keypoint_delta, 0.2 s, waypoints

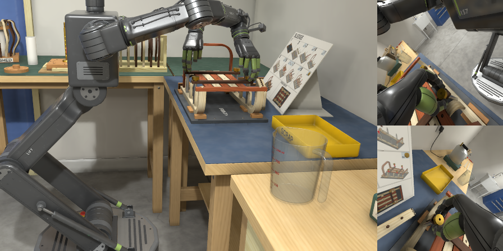R 233 293 1428, -1 100 -1, 35 0 -94, 24, tips 15 27 124, 24 66 126, 6 67 126, -10 43 56, -22 42 51. L 10 292 1560, 1 100 0, 17 0 99, 24, tips 15 -28 124, 24 -67 126, 7 -67 126, -10 -43 56, -22 -41 51. Base. Camera 1264, 1 33 95, 100 -4 0

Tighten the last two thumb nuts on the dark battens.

R499499499478499499522500506t500496500i500504500m500505500r500499502l500499501 L499499501477500508520500491t500504499i499494499m500495499r500501502l501502503 B500500500
